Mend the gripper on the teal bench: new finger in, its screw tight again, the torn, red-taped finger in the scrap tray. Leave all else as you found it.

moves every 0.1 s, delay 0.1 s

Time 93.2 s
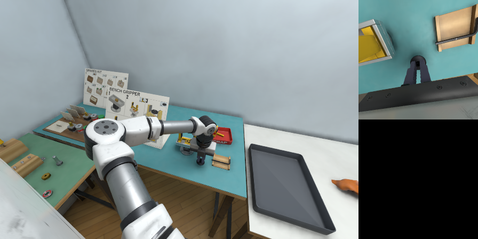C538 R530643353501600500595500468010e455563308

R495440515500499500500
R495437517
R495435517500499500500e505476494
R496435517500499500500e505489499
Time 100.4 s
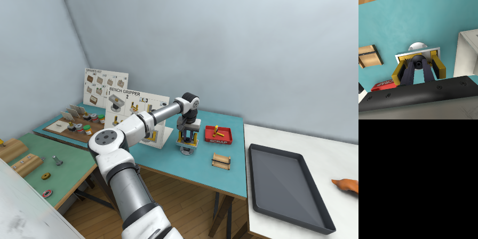C538 R514633377501600500400501507021e455574309

R500501500500441500500
R500500500500442500500
R499500500500442500500
R500500500500441500500
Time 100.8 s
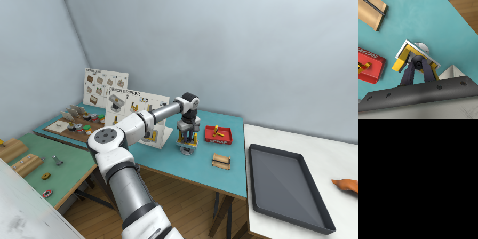C538 R514633377501600500428501431021e455572309

R500500500500441500500
R500500500500441500500
R500500500500442500500
R500500500500442500500
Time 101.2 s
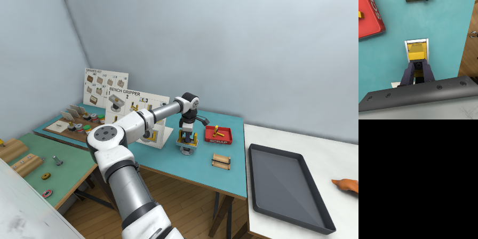C538 R514633377501600500503500400021e455570309

R500500500500442500500
R500500500500441500500
R500500500500441501500
R500500500500441501500
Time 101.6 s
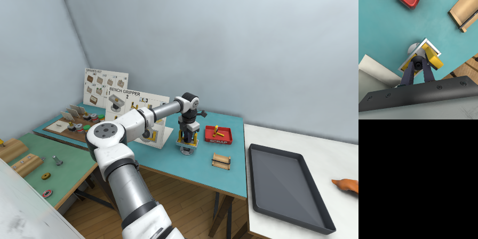C538 R514633377500600500576499435021e456567309

R500500500501442500500
R499500500501442500500
R499500499500442500500
R500499500500441500500
